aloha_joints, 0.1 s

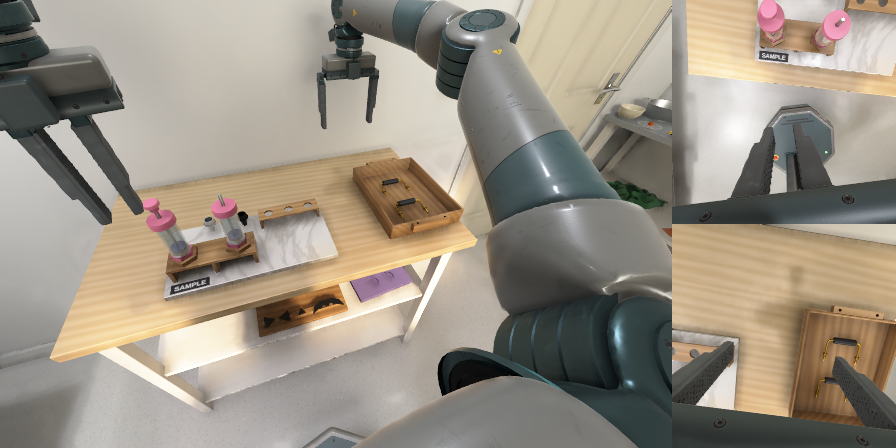R joints 110 36 -112 46 -72 94 20, 758 -461 1135, 0 0 -100, -24 -97 0, 128. L joints 146 18 -124 107 -40 71 65, 488 64 1239, 0 0 -100, 3 -100 0, 24. Torso joints 734. Base. Camera 126 -43 1462, 61 -37 -70, -52 -86 0
[2.552, 0.320, -2.159, 1.871, -0.702, 1.243, 1.137, 0.19, 1.918, 0.635, -1.947, 0.795, -1.259, 1.644, 0.357, 1.00, 0.734, 0.000, 0.000, 0.000]

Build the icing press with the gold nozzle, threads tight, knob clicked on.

[2.552, 0.321, -2.159, 1.872, -0.702, 1.242, 1.137, 0.19, 1.918, 0.635, -1.947, 0.796, -1.260, 1.644, 0.358, 1.00, 0.734, -0.002, -0.008, -0.002]
